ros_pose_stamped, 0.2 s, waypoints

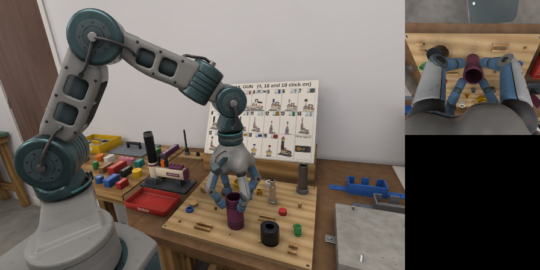R 357 -207 86, 0 1 -100, 77 64 0, 50, tips 0 -34 157, 36 0 157, 0 35 157, -35 0 157. Base. Camera -156 -351 446, 88 37 -31, 35 -93 -11
pose: {position: {x: 0.3572, y: -0.2073, z: 0.0859}, orientation: {x: -0.426, y: -0.905, z: -0.002, w: 0.002}}
gripper: {position: 0.0498}
thumb: {thumb_x: 0.0000, thumb_y: -0.0342, thumb_z: 0.1573}
index: {index_x: 0.0355, index_y: 0.0000, index_z: 0.1572}
middle: {middle_x: 0.0000, middle_y: 0.0346, middle_z: 0.1573}
ring: {ring_x: -0.0350, ring_y: 0.0000, ring_z: 0.1571}
base: {forward: 0.0000, left: 0.0000, turn_left: 0.000}

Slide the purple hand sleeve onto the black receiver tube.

pose: {position: {x: 0.3572, y: -0.2072, z: 0.0808}, orientation: {x: -0.426, y: -0.905, z: -0.001, w: 0.001}}
gripper: {position: 0.0411}
thumb: {thumb_x: 0.0000, thumb_y: -0.0293, thumb_z: 0.1573}
index: {index_x: 0.0316, index_y: 0.0000, index_z: 0.1572}
middle: {middle_x: 0.0000, middle_y: 0.0297, middle_z: 0.1573}
ring: {ring_x: -0.0311, ring_y: 0.0000, ring_z: 0.1571}
